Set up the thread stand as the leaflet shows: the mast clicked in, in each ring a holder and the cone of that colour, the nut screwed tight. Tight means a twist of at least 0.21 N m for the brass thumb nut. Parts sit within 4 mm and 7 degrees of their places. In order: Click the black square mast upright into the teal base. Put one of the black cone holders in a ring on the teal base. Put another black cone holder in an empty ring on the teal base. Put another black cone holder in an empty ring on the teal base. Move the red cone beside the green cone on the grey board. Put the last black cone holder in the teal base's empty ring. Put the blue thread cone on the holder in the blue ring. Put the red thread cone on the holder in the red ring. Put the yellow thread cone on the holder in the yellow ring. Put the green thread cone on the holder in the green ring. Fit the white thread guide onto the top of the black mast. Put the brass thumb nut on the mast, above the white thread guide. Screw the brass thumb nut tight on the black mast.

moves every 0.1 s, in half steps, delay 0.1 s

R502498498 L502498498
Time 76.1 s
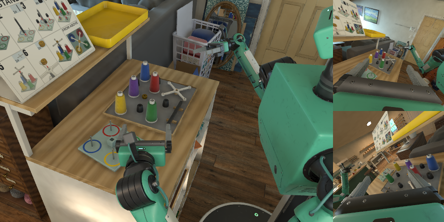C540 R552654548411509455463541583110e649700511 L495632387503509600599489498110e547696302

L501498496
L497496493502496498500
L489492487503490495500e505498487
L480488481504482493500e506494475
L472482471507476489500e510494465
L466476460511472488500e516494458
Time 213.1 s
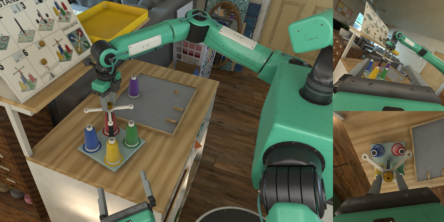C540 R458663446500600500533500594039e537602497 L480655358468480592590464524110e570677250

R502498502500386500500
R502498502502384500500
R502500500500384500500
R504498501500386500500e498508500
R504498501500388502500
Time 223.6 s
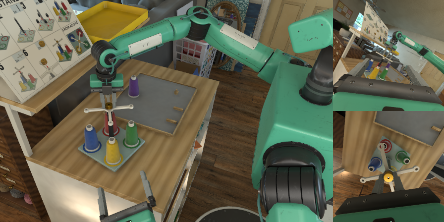C540 R458663446499600500600501505026e538598495 L480655358468480592590464524110e570677250

R503498503500606500500
R502498502500568500500
R502496502500524500500
hold
hold
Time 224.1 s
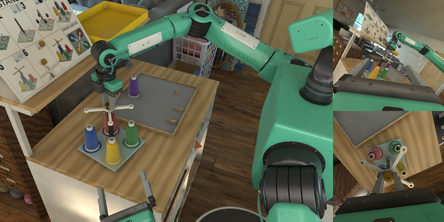C540 R458663446500600500577500436026e538594494 L480655358468480592590464524110e570677250

R503496503500500500513
hold
hold
hold
R502500498500474500500e497502495
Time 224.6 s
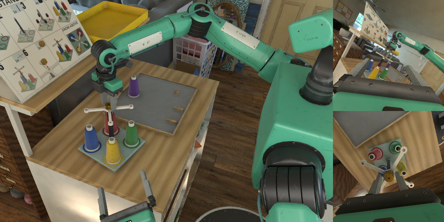C540 R458663446500600500577500436039e538594494 L480655358468480592590464524110e570677250

R502498498500428500500
R504498501500396500500
R503500503500386500500
R503500503500384502500
R502498500500384502500
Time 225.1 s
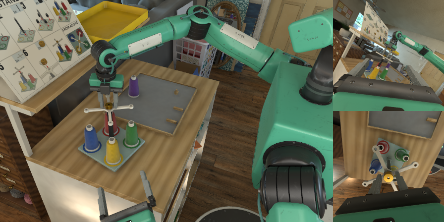C540 R458663446500600500600500509039e537597495 L480655358468480592590464524110e570677250

R504498499500384500500
R502498500500382500500
R502498500500384500500
R503498503502384502500e496508499
R503498503500386502500
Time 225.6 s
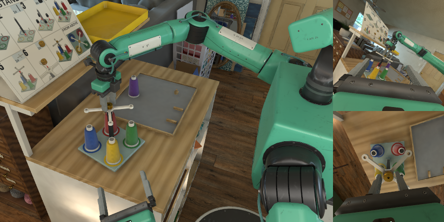C540 R458663446500600499536501593039e537602497 L480655358468480592590464524110e570677250

R504496501500386500500
R502498500500384500500
R502500500500384500500
R502498500500386502500
R503498503500386502500
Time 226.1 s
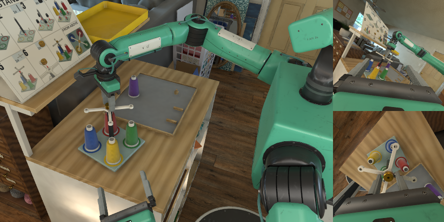C540 R458663446500600499434500575039e536605498 L480655358468480592590464524110e570677250

R504498501500382500500
R504498501502384500500
R502498500500382500500
R502498500500384500500e498508498
R504500501500384502500
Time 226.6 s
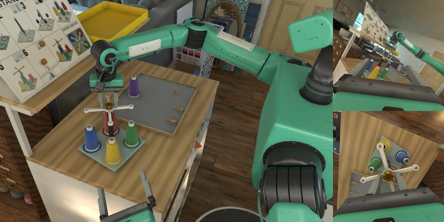C540 R458663446500600499403500476039e536609498 L480655358468480592590464524110e570677250

R504498501500384502500
R504498501502384500500
R502498500502386500500
R502498500500410500500
R502498500500458500500
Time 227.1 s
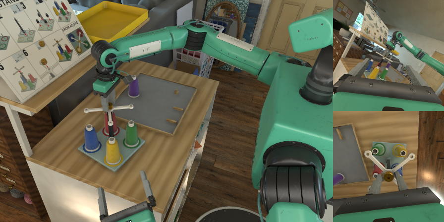C540 R458663446499600500475499403039e536611499 L480655358468480592590464524110e570677250

R503498503500488500460
hold
hold
hold
R504498501500528500500
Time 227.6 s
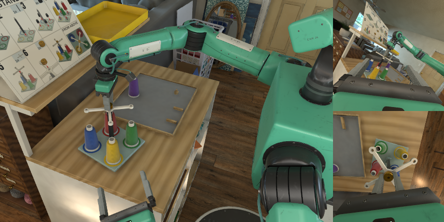C540 R458663446499600499486499401027e536611499 L480655358468480592590464524110e570677250

R504498501500574500500e497488493
R504498501500604500500
R503498503500614500500
R503498503498618500500
R503498503498616500500
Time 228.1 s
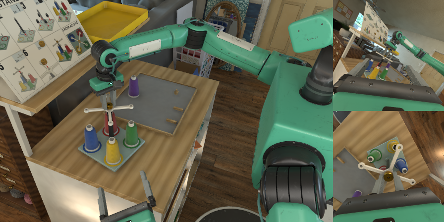C540 R458663446499600500419499441027e536609498 L480655358468480592590464524110e570677250

R503498503500616500500
R503498503500614500500
R503498503500614500500
R502498500500614500500
R504498501500618500500e501486494
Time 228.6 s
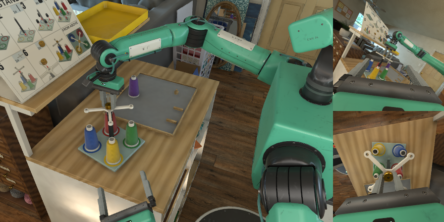C540 R458663446499600500411500545027e536607498 L480655358468480592590464524110e570677250

R503498503498616500500
R503498503498614500500
R503498503500616500500
R503498503500616500500
R503498503498616500500
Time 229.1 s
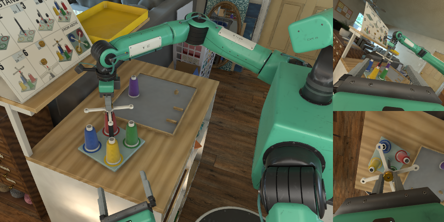C540 R458663446499600500499500600027e537604497 L480655358468480592590464524110e570677250

R503498503498618500500e500482492
R502498502500616500500
R502498502500614500500
R503496503500616500500
R503496503500616500500
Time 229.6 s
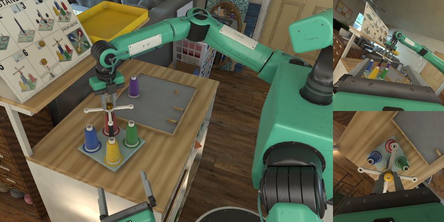C540 R458663446499600500588501547027e537600496 L480655358468480592590464524110e570677250

R503496503500616500500
R503496503500614500500
R503496503500616500500
R503496503500592500500
R503496503500544500500
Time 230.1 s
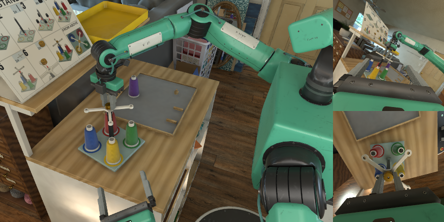C540 R458663446499600500583500445027e538595494 L480655358468480592590464524110e570677250

hold
hold
R503496503500498500513
hold
hold
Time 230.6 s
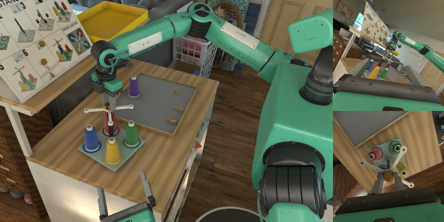C540 R458663446499600500577500436039e538594494 L480655358468480592590464524110e570677250

R502498500
R502498498500492500500
R502498498500452500500
R502498500500408500500
R503498503500388500500
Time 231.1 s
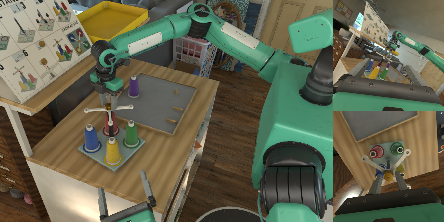C540 R458663446500600500591500458040e538595494 L480655358468480592590464524110e570677250

R503498503500386502500
R504498501500382502500
R504500501500384500500e494514499
R502498500502386500500
R502498500502384502500
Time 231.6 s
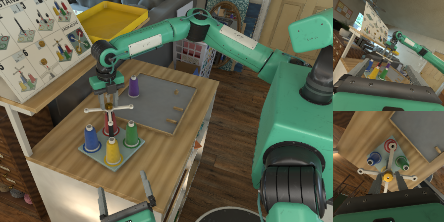C540 R458663446500600499579501561040e537600496 L480655358468480592590464524110e570677250

R504498501500384500500
R503498503500386500500
R502498500500386500500
R502498500500384500500
R504500501500384500500
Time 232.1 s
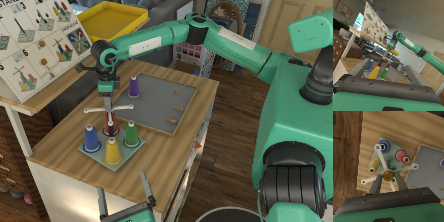C540 R458663446500600500482500598040e537604497 L480655358468480592590464524110e570677250

R503498503500384502500
R504498501500382502500
R502498500500384500500e497506495
R502498500502386500500
R502498500500384500500
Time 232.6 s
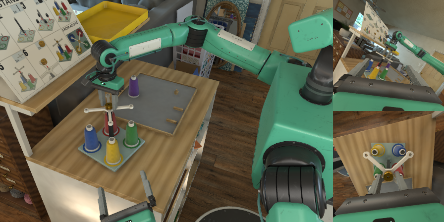C540 R458663446499600499404500529040e536607498 L480655358468480592590464524110e570677250

R504500501500384500500
R503498503500386502500
R504498501500384500500
R502498500500384500500
R502498500500382500500
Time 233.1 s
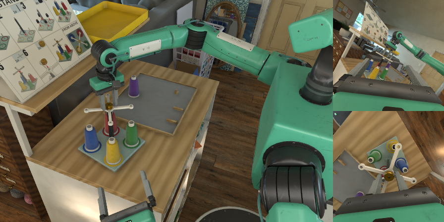C540 R458663446500600499431499428040e536610499 L480655358468480592590464524110e570677250

R502498500502392500500
R502498500502434502500
R504498501500478500460
hold
R504498501500500500500
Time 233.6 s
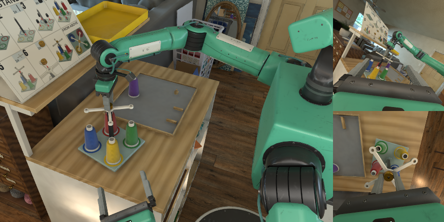C540 R458663446499600500486500401027e536612499 L480655358468480592590464524110e570677250

hold
R503498503500508500500
R503498503500550500500e499492496
R504498501500592500500
R504498501500612500500
